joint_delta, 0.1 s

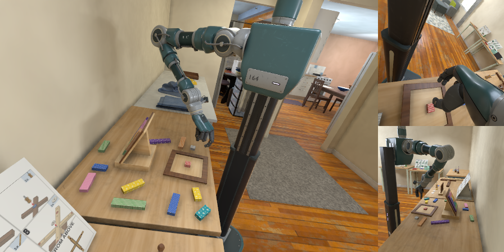R joints -9 88 -70 140 23 -17 -12, 99 -167 147, -1 -1 -100, 9 100 -1, 41, tips 15 19 124, 24 75 125, 6 75 125, -10 40 66, -22 39 59. Torso joints 904. Base. Camera 762 150 577, -76 -47 -44, -58 80 16

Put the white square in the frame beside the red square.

R461489501503332495661500t500500500i500500500m500501500r500500500l500500500 B500500500
